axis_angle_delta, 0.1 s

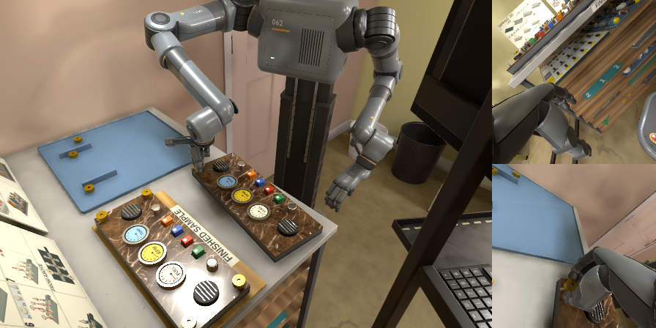R 472 -167 928, 0 2 -100, -78 -63 -1, 22, tips 17 25 123, 25 66 125, 6 63 125, -13 40 67. L 252 251 782, 0 0 -100, -87 50 0, 80, tips 17 2 123, 28 -94 124, 6 -95 125, -17 -96 121. Base. Camera 1131 313 1533, -72 -35 -60, -44 90 1

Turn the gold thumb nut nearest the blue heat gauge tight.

right position: 0.0 0.0 -0.1; rotation: 0.00 0.00 -1.00 9.5; gripper: 0.3; thumb: 0.3 2.8 -1.0; index: -0.1 -1.3 -0.5; middle: 0.0 -1.2 -0.6; ring: 0.0 0.0 -0.3
left position: 0.0 0.0 0.0; gripper: 8.0; thumb: 0.0 0.0 0.0; middle: 0.0 0.1 0.0; ring: 0.0 0.0 0.0
base: 0.0 0.0 0.0
